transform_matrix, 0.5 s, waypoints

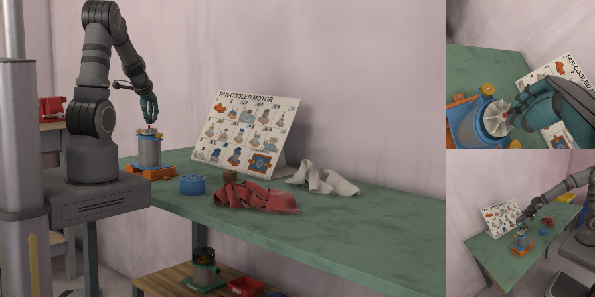R 434 275 193, 2 0 -100, 91 40 2, 9, tips 13 28 104, 20 49 105, 5 50 105. Base. Camera -620 -1223 463, 67 72 -20, 73 -68 1
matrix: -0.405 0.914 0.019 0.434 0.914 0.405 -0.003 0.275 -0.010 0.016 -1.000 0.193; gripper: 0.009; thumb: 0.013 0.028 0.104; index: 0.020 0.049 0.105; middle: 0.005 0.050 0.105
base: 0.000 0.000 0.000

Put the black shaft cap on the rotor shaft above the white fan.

matrix: -0.404 0.914 0.039 0.432 0.914 0.405 -0.010 0.278 -0.024 0.031 -0.999 0.182; gripper: 0.000; thumb: 0.014 0.038 0.101; index: 0.019 0.044 0.103; middle: 0.005 0.045 0.103
